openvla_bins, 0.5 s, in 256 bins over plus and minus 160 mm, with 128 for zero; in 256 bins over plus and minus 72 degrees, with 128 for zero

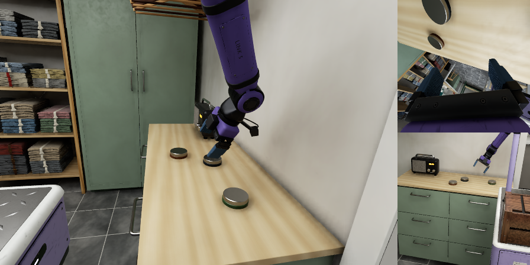R 36 27 653, -46 67 59, 20 72 -66, 94. Camera 360, 5 -95 -30

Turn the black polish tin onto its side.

135 143 204 137 108 60 255
